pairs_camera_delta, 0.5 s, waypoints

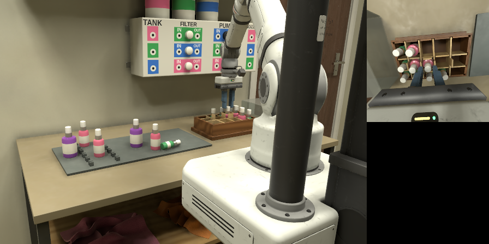R 187 -71 1298, -1 97 26, -86 12 -49, 25. Base. Camera 382, 2 -96 -26

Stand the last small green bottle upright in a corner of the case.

position x=-47 y=-21 z=-62 rotation rx=-6.3 ry=+13.2 rz=+9.2 grip=+9 | base forward=+0 left=+0 turn_left=+0.0
